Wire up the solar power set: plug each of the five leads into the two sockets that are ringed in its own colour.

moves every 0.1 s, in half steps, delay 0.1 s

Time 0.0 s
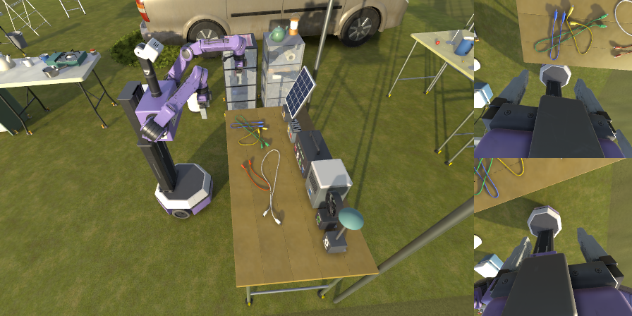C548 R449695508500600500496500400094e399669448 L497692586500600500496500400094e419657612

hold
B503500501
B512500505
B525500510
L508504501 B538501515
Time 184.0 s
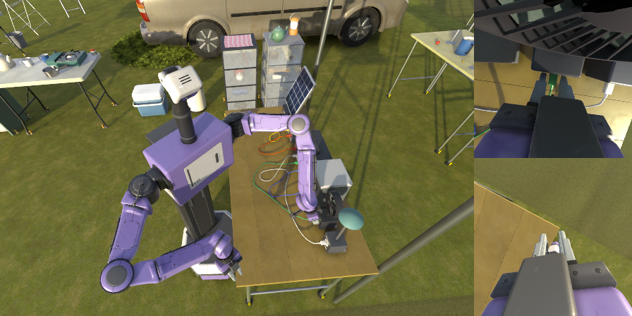C548 R488761317525593473425500433024e400689300 L588775385538593503507500400027e560664441

L488480501
L474458500
L442438496
L414432494500500500513
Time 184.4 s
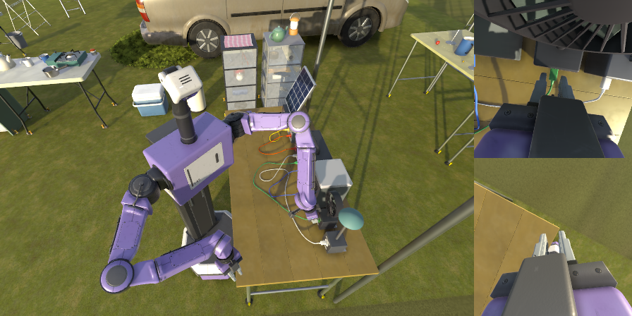C548 R488761317525593473425500433024e400689300 L584770385538593503507500400027e560659443

L404436494
L412444494
L434458496
L454472499
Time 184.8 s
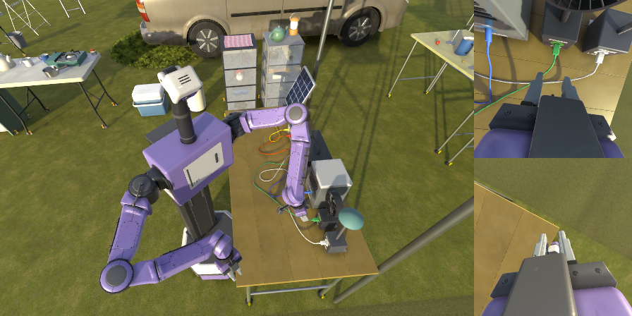C548 R488761317525593473425501433024e400689300 L570760384538593502507500400040e557652443

L476486500
hold
hold
hold
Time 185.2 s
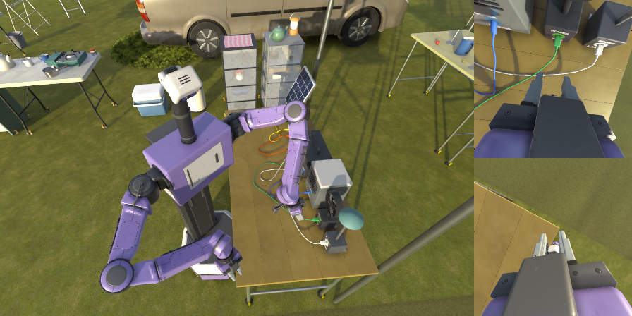C548 R488761317525593473425500433024e400689300 L565758384538593503507500400040e556649442

L500500500
hold
hold
hold
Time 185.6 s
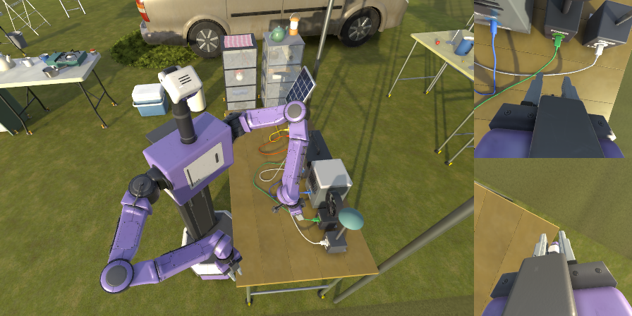C548 R488761317525593473425500433024e400689300 L565758384538593503507500400040e556649442

hold
hold
hold
hold
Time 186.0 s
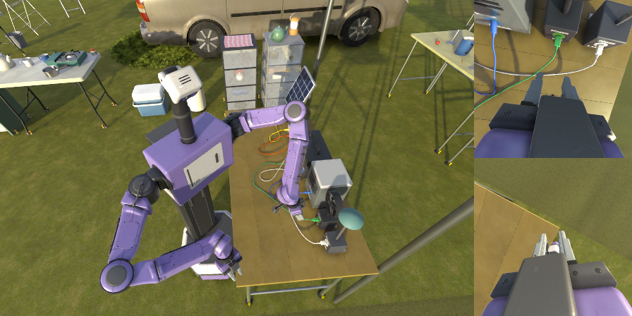C548 R488761317525593473425500433024e400689300 L565758384538593503507500400040e556649442

done
